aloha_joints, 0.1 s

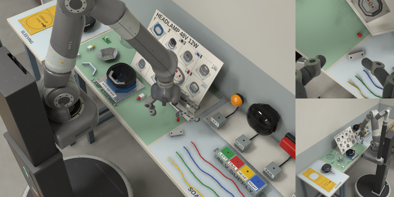R joints 19 10 -16 133 -7 38 2, 381 -223 106, 5 -5 -100, 66 -75 7, 77, tips 0 -53 176, 30 120 161, 0 47 178, -30 123 159. Torso joints 733. Camera -305 -864 1322, 43 47 -77, 75 -66 1
[0.339, 0.178, -0.271, 2.327, -0.115, 0.670, 0.027, 0.51, 0.000, -0.053, 0.176, 0.030, 0.120, 0.161, 0.000, 0.047, 0.178, -0.030, 0.123, 0.159, 0.733]

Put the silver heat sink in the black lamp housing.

[0.446, 0.284, -0.231, 2.231, -0.073, 0.703, -0.292, 0.51, 0.000, -0.052, 0.176, 0.030, 0.125, 0.156, 0.000, 0.049, 0.178, -0.030, 0.125, 0.156, 0.733]
